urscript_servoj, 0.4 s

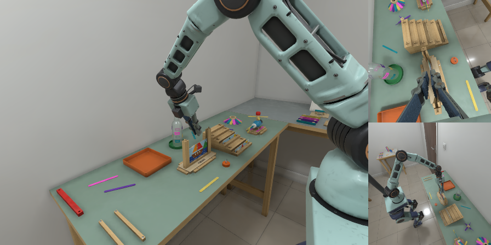R joints -18 38 -37 98 -11 50 -84, 506 -218 157, -10 -49 -87, -98 21 0, 8. Torso joints 338. Base. Camera 161 460 476, 48 -81 -35, -87 -50 -4
servoj([-0.3129, 0.6555, -0.6491, 1.7085, -0.1867, 0.8799, -1.4680])
rq_move(240)
set_torso([0.338])
set_base([0.000, 0.000, 0.0000])

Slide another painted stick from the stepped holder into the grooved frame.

servoj([-0.2441, 0.5484, -0.7198, 1.7905, -0.2066, 0.8427, -1.6027])
rq_move(238)
